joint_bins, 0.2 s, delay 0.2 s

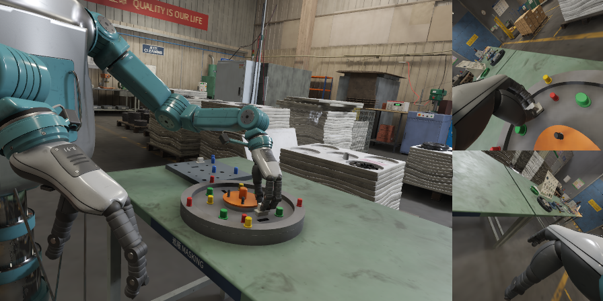R joints 19 11 -11 121 6 -96 15, 473 -206 137, 0 0 -100, 100 0 0, 96, tips 15 -12 123, 21 106 124, 4 106 125. L joints 42 29 -29 73 57 -65 -30, 576 239 68, 0 0 -100, -74 67 0, 7, tips 15 -37 123, 23 -59 125, 6 -58 125. Torso joints 351. Base. Camera 693 -434 342, -31 93 -21, 94 34 9

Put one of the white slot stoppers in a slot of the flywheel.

128 128 128 128 128 128 128 255 128 128 128 128 128 128 128 128 128 129 126 127 122 128 131 124 0 128 128 128 128 128 128 128 128 128 128 128 128 128
